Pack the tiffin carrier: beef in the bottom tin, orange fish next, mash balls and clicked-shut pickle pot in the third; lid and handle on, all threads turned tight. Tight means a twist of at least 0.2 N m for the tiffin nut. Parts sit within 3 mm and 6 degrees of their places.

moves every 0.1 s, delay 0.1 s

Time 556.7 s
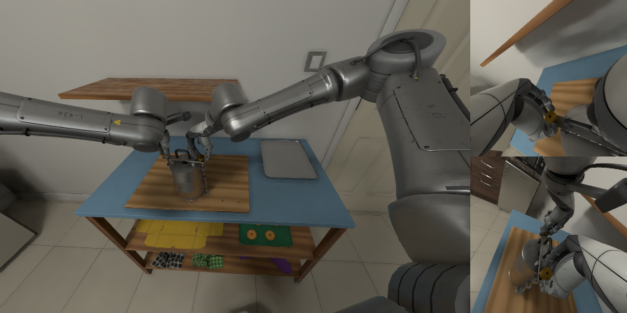C538 R469584360500600500413500549023t515531634i525570636m507570635r489544571e577511336 L435584364499600500560500420023t515469634i526430636m507430636r489457571e382512290 E486538

Rt500501500i500498499m500499499 Lt500498499i500502499m500503498
R501500498500501500500t500507498i499495498m499497498r500500498 L501500499500501500500t501492498i499504499m500505498r500500499
R501500498500502500500t501510497i499494498m499495498r500500497 L500499499500502500500t501487496i499508498m500508497r500500497
R500499499501504500500t501510497r500500497 L500499499500505500500t501487496
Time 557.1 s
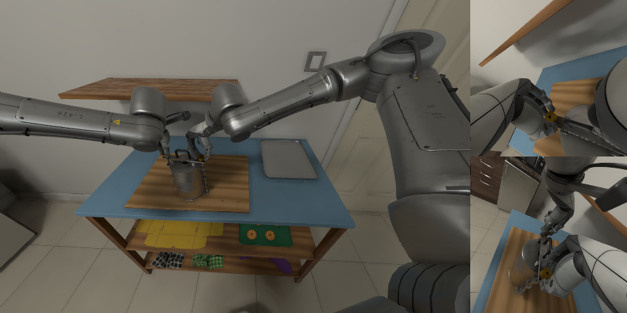C538 R469584360500600500413500550019t516533634i525568635m507568635r489544571e577511336 L435584365500600500559499419019t516467634i525432635m507431635r489457571e381512290 E486538

R500499499501510500500t500509497r500500497 L500499499501517500500t501487496m500507498r500500497
R500499499500517500500t500510498i499494499m500495498r500500497 L500498499501529500500t501487496r500500497
R500498499500525500500t500510498r500500497 L500498499500538500500t501487496r500500497e476508479
R500498499500531500500t500511498r500500497e480497503 L500497499500541500500t501486496i499507498m499508497r500500497
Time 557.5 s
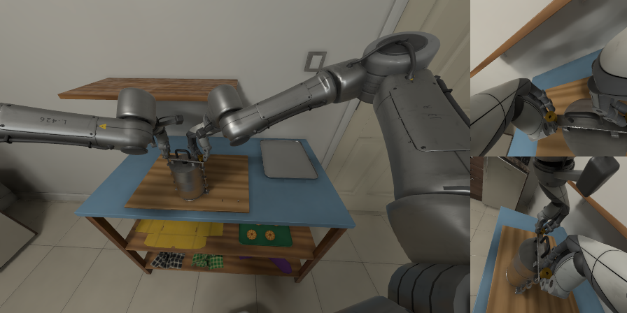C538 R469584360500600500424500565019t516533634i525568635m506567635r489544567e576512336 L435584365500600500533500406018t516466634i526432635m507432636r489457567e376514286 E486538

R501499498500537500500t501513497i499493498m500494498r500501497 L500497500500543500500t501485496r500499497
R501499498500540499500t501514496i499492498m500493498r500501497e464490502 L500497500501544499500t501485496r500499497
R500499498500542499500t501514495m500493497r500501497 L501497500501544499500t501485495r500499497
R500499498501543499500t500514495 L502497499500543499500t501485495r500499498
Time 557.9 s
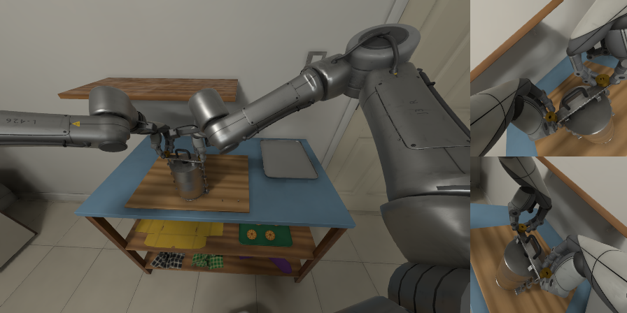C538 R469584360500600499460500592018t516533634i526568636m507567635r489545563e567509337 L435584365499600499480499402017t516466634i526433635m506432635r489456563e368516278 E486538

R500499498501544499500t500514496r500501498e453491498 L502498498500541499500t501485495r500499498
R500500498500543499500t500514496 L502498498500538499500t501485496r500499499
R500499498500543499500t500515496r499501499 L502498497501536500500t501485496r500499499
R500499498500543499500t500515496e457498495 L502498498500535500500t501485496
